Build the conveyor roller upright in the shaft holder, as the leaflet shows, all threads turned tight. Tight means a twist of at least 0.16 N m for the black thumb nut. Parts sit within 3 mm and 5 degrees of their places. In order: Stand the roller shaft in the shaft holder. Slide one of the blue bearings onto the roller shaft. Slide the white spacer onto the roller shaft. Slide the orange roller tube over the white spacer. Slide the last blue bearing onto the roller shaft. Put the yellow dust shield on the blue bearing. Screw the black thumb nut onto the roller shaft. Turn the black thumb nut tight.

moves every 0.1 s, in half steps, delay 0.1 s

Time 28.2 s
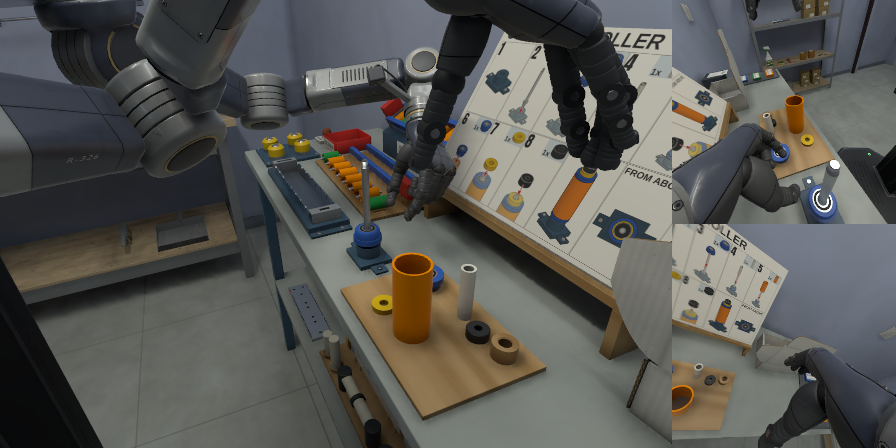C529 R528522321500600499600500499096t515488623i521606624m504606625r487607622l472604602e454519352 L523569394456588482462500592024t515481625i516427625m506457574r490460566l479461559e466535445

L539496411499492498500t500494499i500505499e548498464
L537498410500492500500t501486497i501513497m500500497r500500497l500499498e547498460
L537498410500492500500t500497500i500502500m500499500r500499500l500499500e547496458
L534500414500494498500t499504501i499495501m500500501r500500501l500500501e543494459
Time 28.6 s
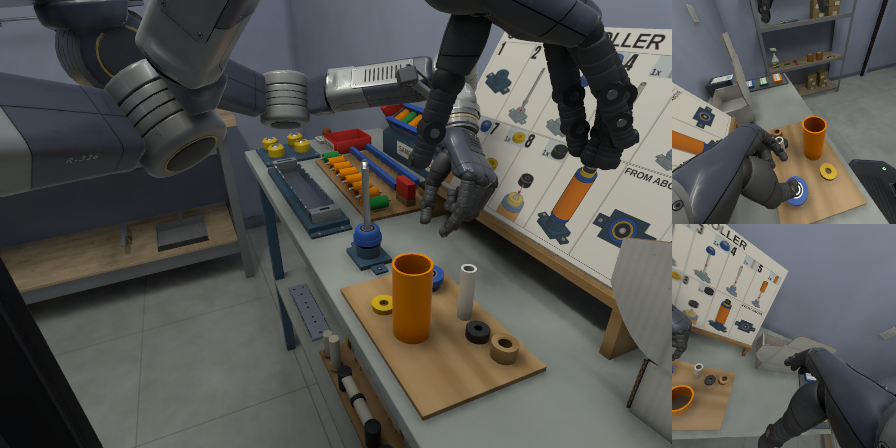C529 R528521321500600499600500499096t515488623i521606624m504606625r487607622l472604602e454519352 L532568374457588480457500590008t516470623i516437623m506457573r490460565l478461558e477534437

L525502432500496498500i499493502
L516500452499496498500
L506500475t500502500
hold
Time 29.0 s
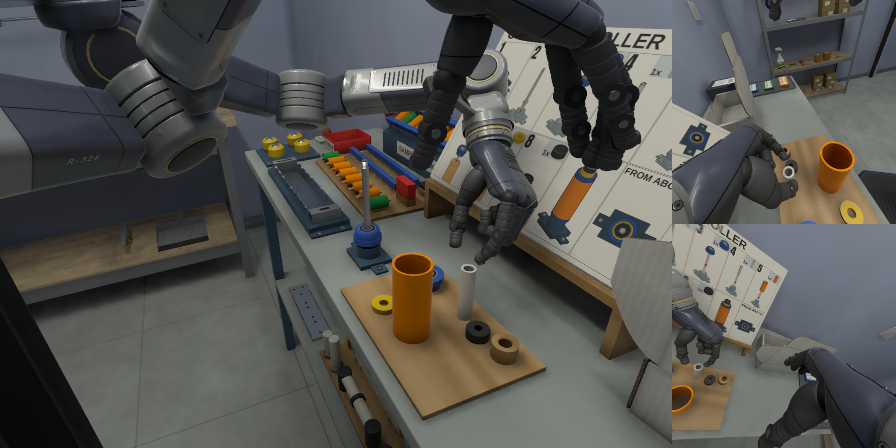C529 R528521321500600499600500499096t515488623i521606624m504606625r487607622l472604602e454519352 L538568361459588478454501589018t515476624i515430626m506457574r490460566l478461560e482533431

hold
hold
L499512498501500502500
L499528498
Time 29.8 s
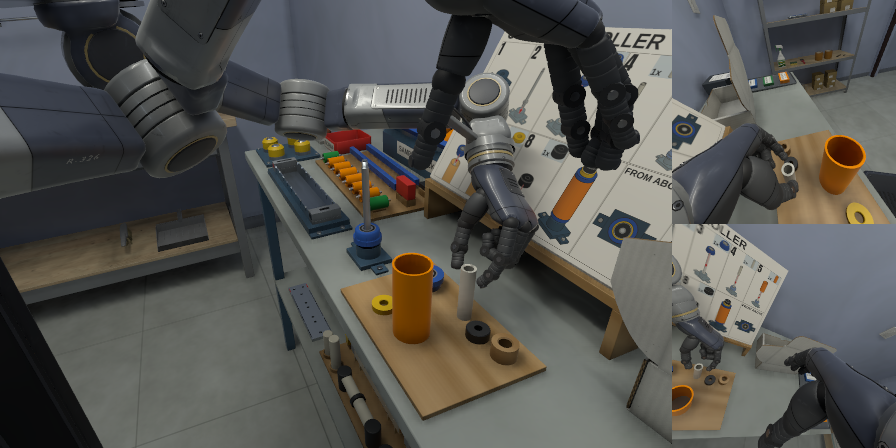C529 R528521321500600499600500499096t515488623i521606624m504606625r487607622l472604602e454519352 L538578361458588478454500589015t515475624i515432626m506457574r490460566l478461560e481538429

L497512497t500496500i500506500
Lt499496500i500506500
Lt500496500i501506500
Lt500499500i500503499
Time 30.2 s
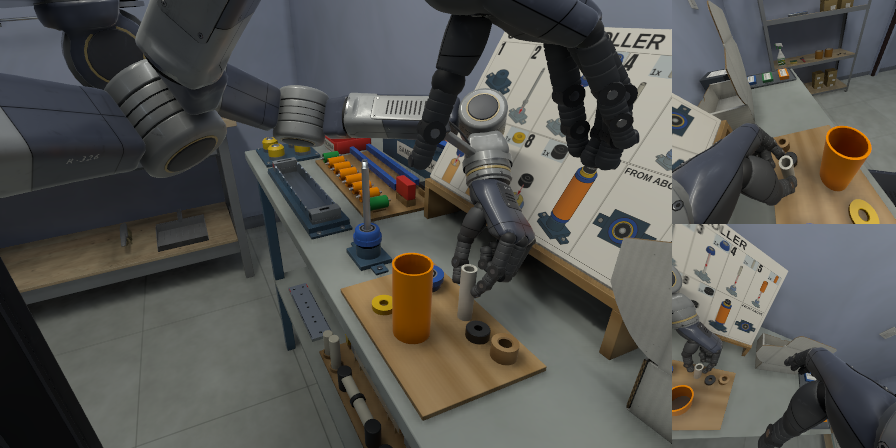C529 R528521321500600499600500499096t515488623i521606624m504606625r487607622l472604602e454519352 L538581361458588478454500589008t515471625i515438626m506457574r490460566l478461560e480539429

Lt501494498i501507497m500500499r500500498l501500499
Lt501489497i501511496m500500497r500500497l501500497
L498496500t502488496r500500497
L498478500t502488497i502511497m500500497r500500497l501500497e505484505
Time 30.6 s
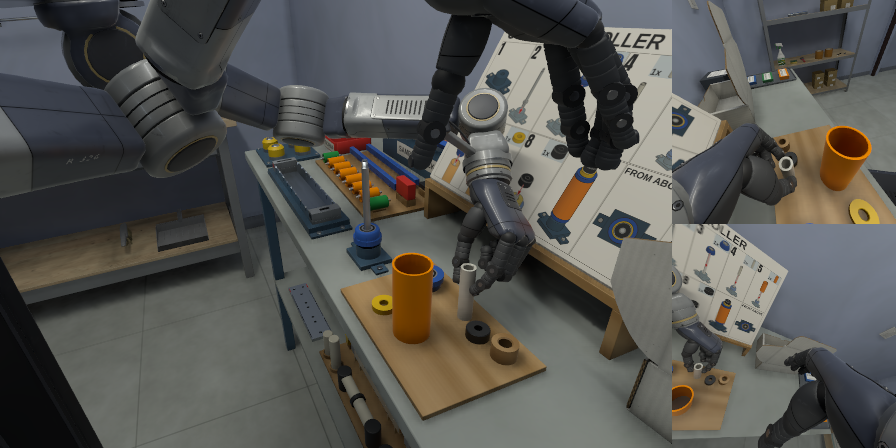C529 R528521321500600499600500499096t515488623i521606624m504606625r487607622l472604602e454519352 L538581361458588478454500589007t515470624i516440625m506456572r490460564l479461558e480539429

L496454499t501488497m500500497r500500497e505476512
L489428510500498500500t501489497m500500497r500500497l501500498e499472520
L482410522500496500500m500500497r500500497l500500498e492468531
L472408536500496500500e482470539
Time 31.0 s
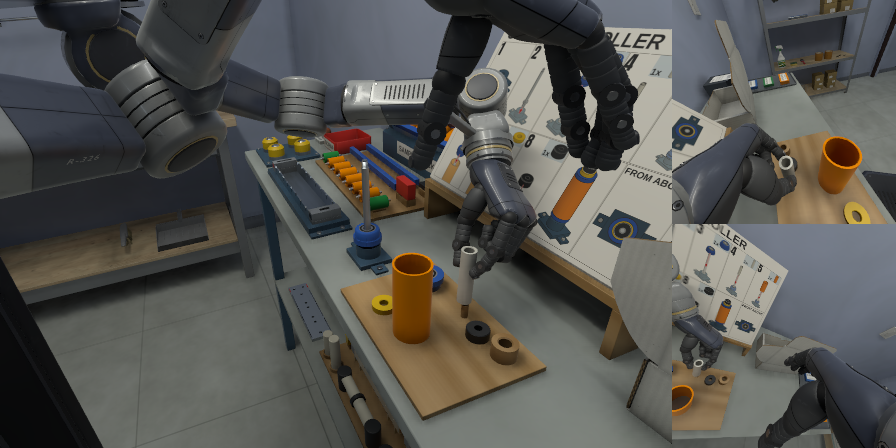C529 R528521321500600499600500499096t515488623i521606624m504606625r487607622l472604602e454519352 L537569363458588478453500588006t515469624i516440626m506456569r490460561l479461555e480533434

L464412547500496500500m500500497r500499497l500500498e475472543
L460416554e471470544
L459422558500498502500m500500497l500499498e467472541
L456424561
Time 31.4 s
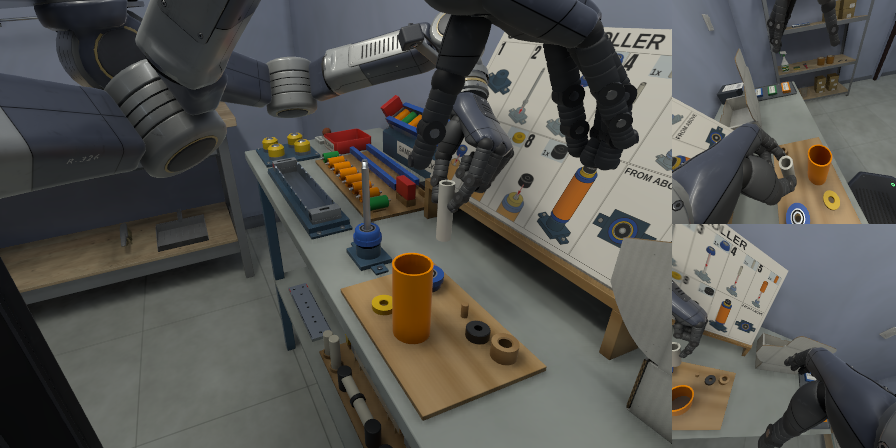C529 R528521321500600499600500499096t515488623i521606624m504606625r487607622l472604602e454519352 L530550374459588477451500587006t515469624i516440626m506456566r490460558l479461553e473527444

L452428562m500499498r499499499l500499499
L449434564500500500500
L448442569e454476536
L443462572502498500500t502489497m500500499r500498499l500499499
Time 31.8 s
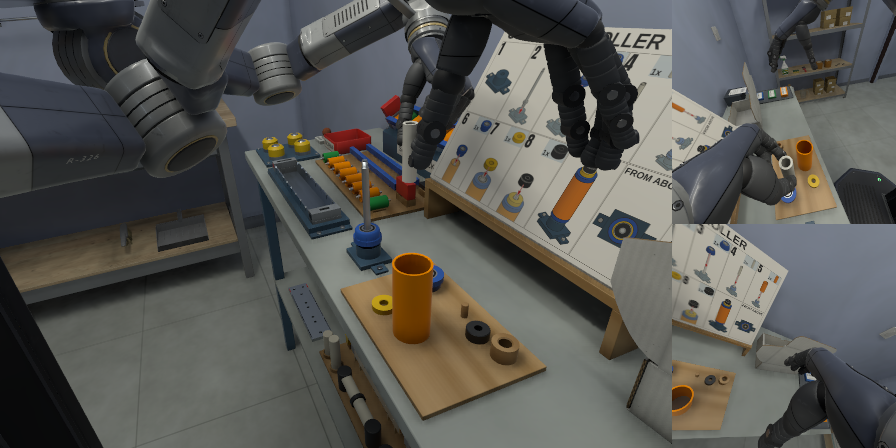C529 R528522321500600499600500499096t515488623i521606624m504606625r487607622l472604602e454519352 L519535389460588476450500586007t515469624i516440626m507455563r490459557l478460551e463522452

L443484572502494500500
L453506556500494502500
L466518537
L484514517
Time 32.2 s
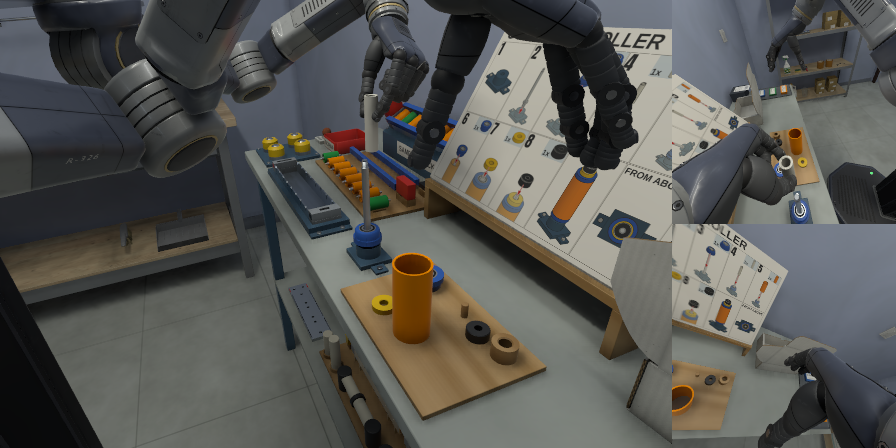C529 R528521321500600499600500499096t515488623i521606624m504606625r487607622l472604602e454519352 L509533403460588475446500584007t516469624i516440626m507455563r490457556l478459551e451525457

hold
hold
hold
L494510499
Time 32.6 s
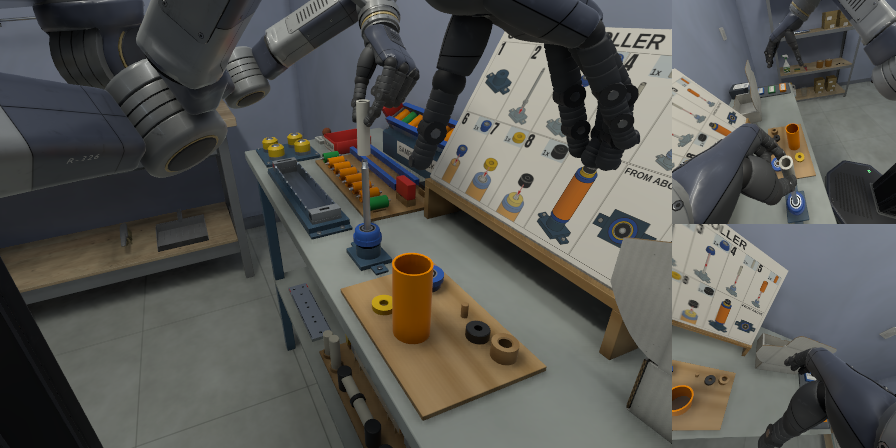C529 R528522321500600499600500499096t515488623i521606624m504606625r487607622l472604602e454519352 L508534404460588475447500585007t516469624i516440626m507455563r490457556l478459551e450525457

L494522499
L497526497e490512500
L499528498
L499542498
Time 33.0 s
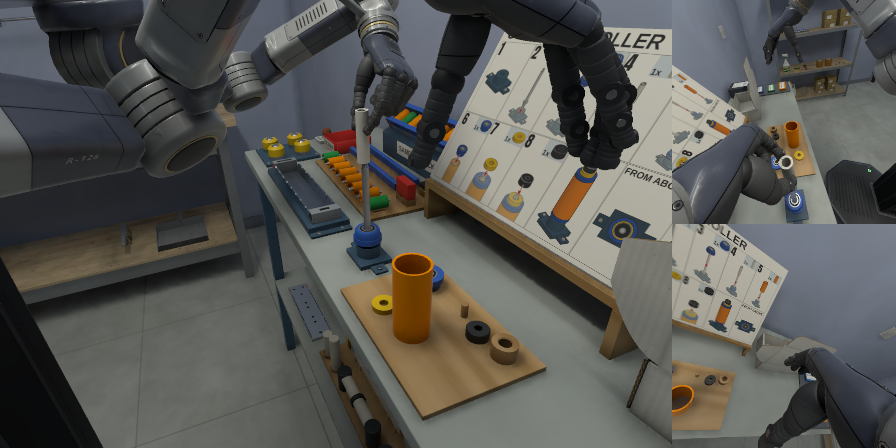C529 R528521321500600499600500499096t515488623i521606624m504606625r487607622l472604602e454519352 L507539405460588475447500585007t516469624i516440626m507455563r490457556l478459551e448528457

L497558497
L497572497e482538489
L499582498e480538489
L498578500500498498500e483536487
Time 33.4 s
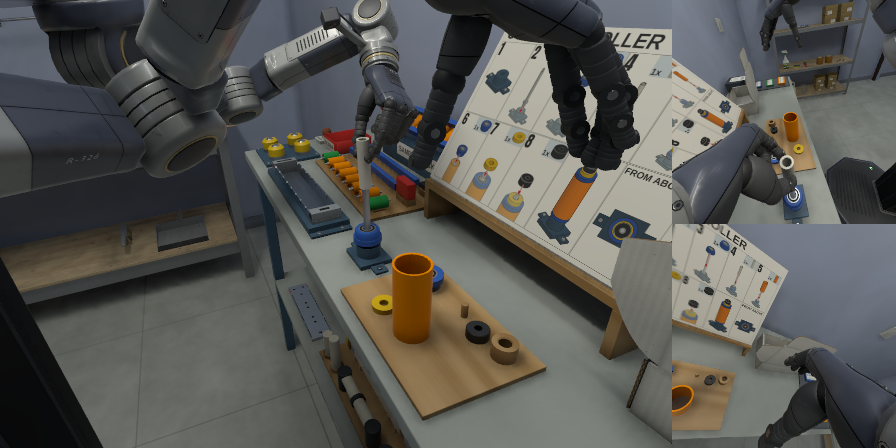C529 R528521321500600499600500499096t515488623i521606624m504606625r487607622l472604602e454519352 L507553404460588475447500585007t516469624i516440626m507455563r490457556l478459551e445536455

L499566498
L499546498
L499528498t501491498i501509497
L498512500t500497499i500503499
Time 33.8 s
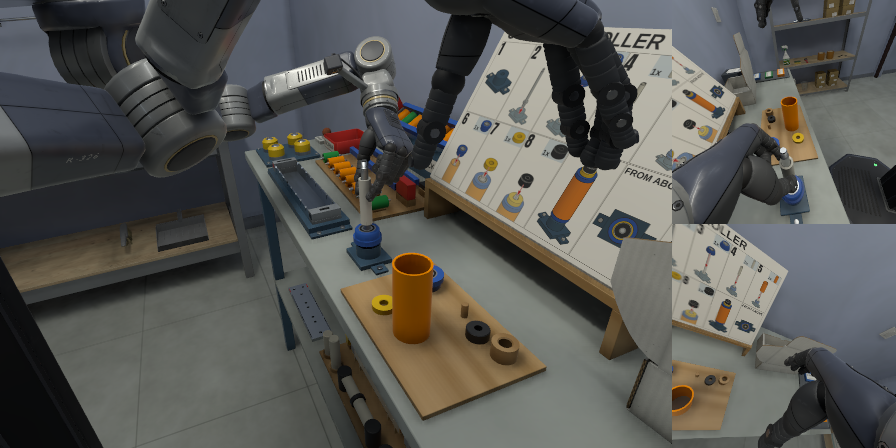C529 R528521321500600499600500499096t515488623i521606624m504606625r487607622l472604602e454519352 L507567404460588474446500584007t516469624i516440626m507455563r490457556l478459551e442542452

Lt500501500i500499500
Lt500502500i500498500
Lt500503500i500497500
Lt500504500i500496500
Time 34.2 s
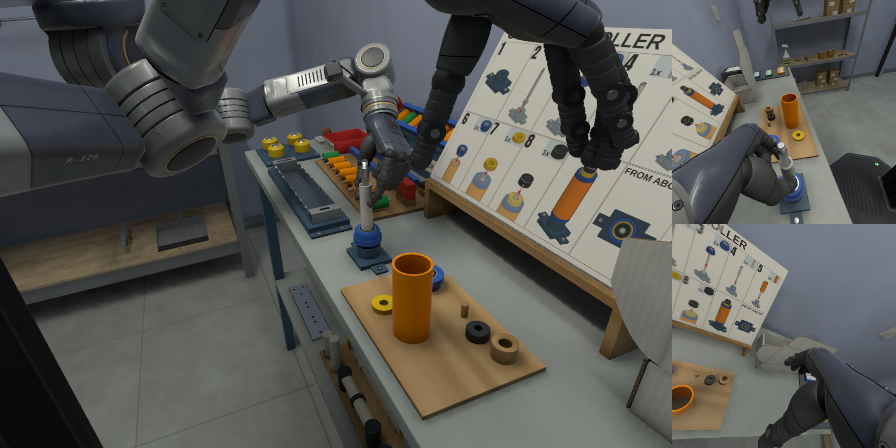C529 R528521321500600499600500499096t515488623i521606624m504606625r487607622l472604602e454519352 L507568405460588475446500584010t515471624i516438626m507455563r490457556l478459551e442542452

Lt500506500i500492500m500501505r500502504l501502502
Lt500503500m500501504r500501504l501502505
Li499496500m500500506r500502507l500501504
Lm500500506l500500506
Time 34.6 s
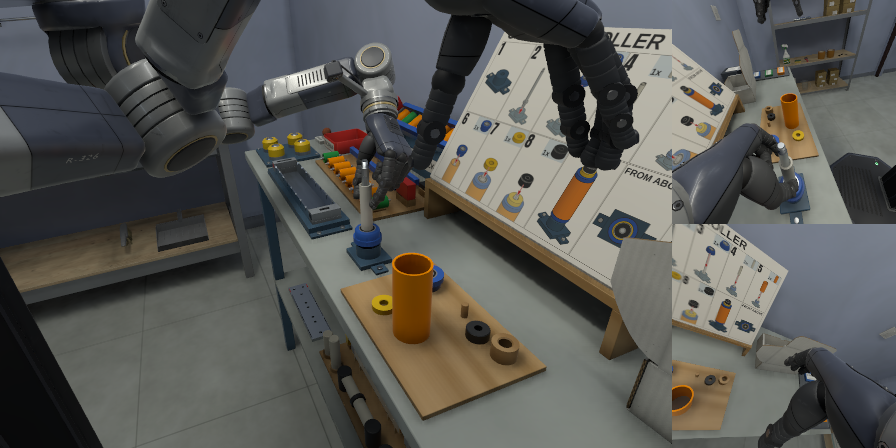C529 R528521321500600499600500499096t515488623i521606624m504606625r487607622l472604602e454519352 L507568405460588475446500584018t515476624i516430626m507456567r490458560l479461554e442542452

Lm500500506r500500503
Lm500501504r500500502
Lm500500502r500500502
Ll501500501
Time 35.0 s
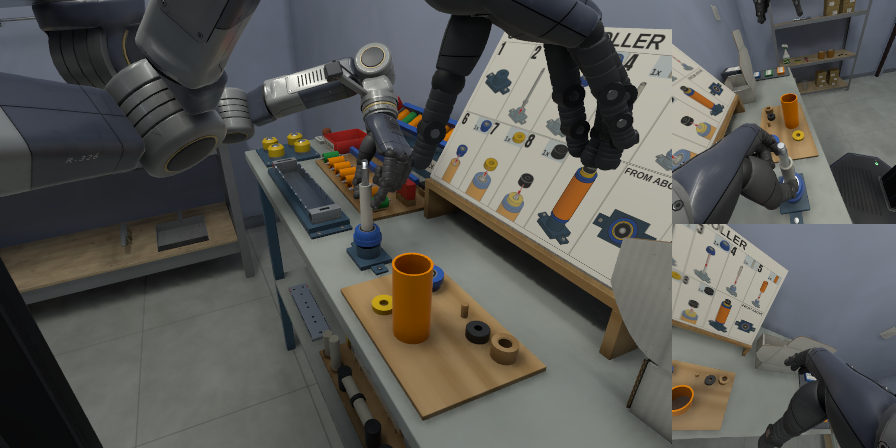C529 R528521321500600499600500499096t515488623i521606624m504606625r487607622l472604602e454519352 L507568405460588475446500584018t515476624i515429626m507457574r490460565l479461559e442542452

Lr500500501
L500498498t500504500i500497499
L515490506500502500500t500512500i500489499
L532482512t500514500i500486500
L549478502500502500500
L558478481e564468493
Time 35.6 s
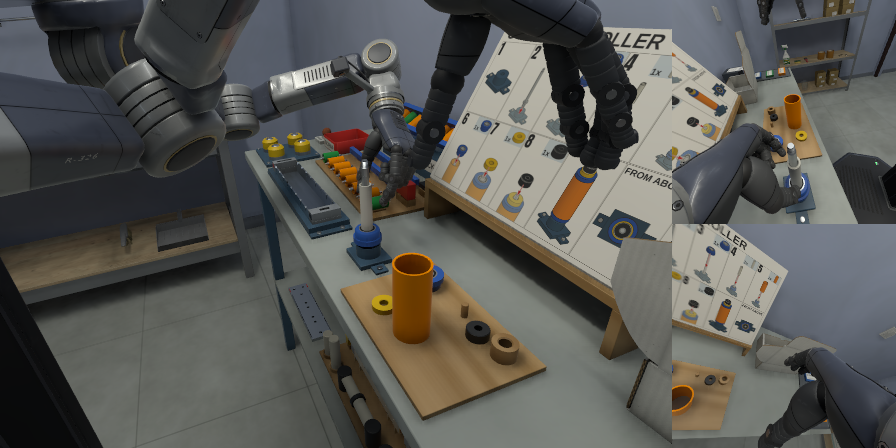C529 R528521321500600499600500499096t515488623i521606624m504606625r487607622l472604602e454519352 L512565406460588475447500585036t515488624i515417625m507457574r490459566l479461559e450539452

L548480448500498500500i500499500e554478489
L530484419500494498500e539496485
L510490402500492498500e527508484
L497492396500490500500e521512482
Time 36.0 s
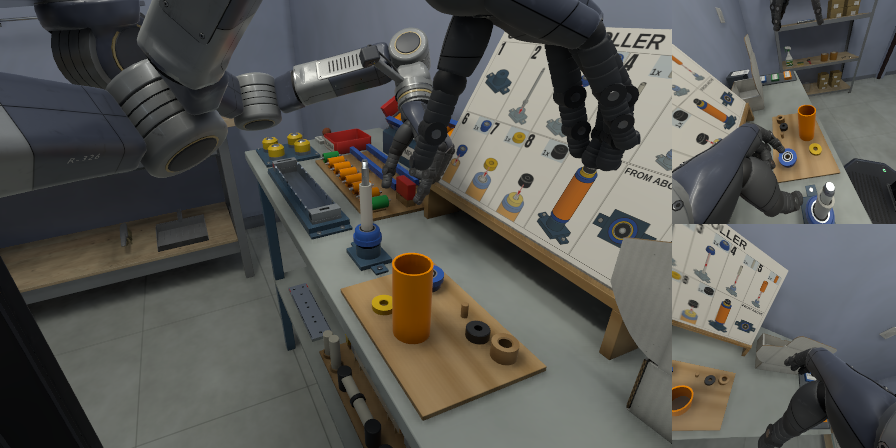C529 R528522321500600499600500499096t515488623i521606624m504606625r487607622l472604602e454519352 L522562393461588474445500584040t515491624i515415626m507456574r490459566l479461559e459537449

L493496395500490500500e519514482
L493498395500490498500e521512481
L491500397500488498500e521510481
L487500402498486500500e519508482
